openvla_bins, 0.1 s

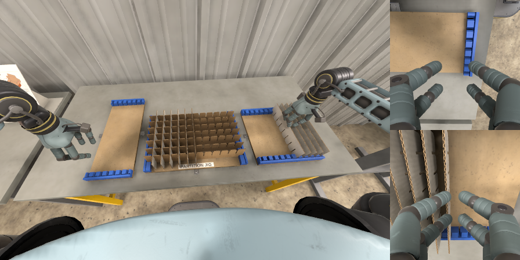R 436 -40 608, 0 54 84, -100 7 -5, 9, tips 18 -13 131, 19 13 131, -19 12 131, -19 -12 131. L -375 62 450, 0 54 84, 9 84 -54, 34, tips 19 25 131, 19 -25 131, -19 -25 131, -19 25 131. Base. Head -4 57. Camera 593, 0 -54 -84

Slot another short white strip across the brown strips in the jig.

129 128 128 128 128 128 21 128 128 128 128 128 128 128 128 128 128 128 128 128 128 128 128 128 128 78 128 128 128 128 128 128 128 128 128 128 128 128 128 128 128 128 128
